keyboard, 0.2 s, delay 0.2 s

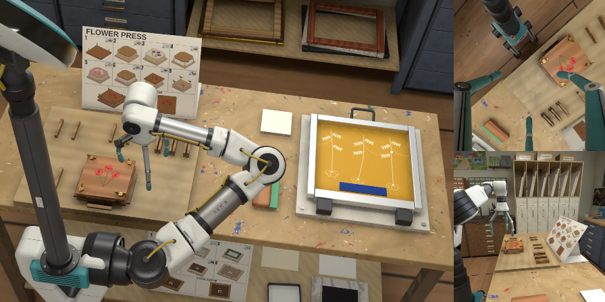R -162 1476 1102, 0 100 0, -21 0 98, 140, tips 0 -76 200, 66 38 200, -66 38 200. Base. Camera 1695, 4 78 62, 100 -6 0

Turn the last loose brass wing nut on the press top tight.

esc
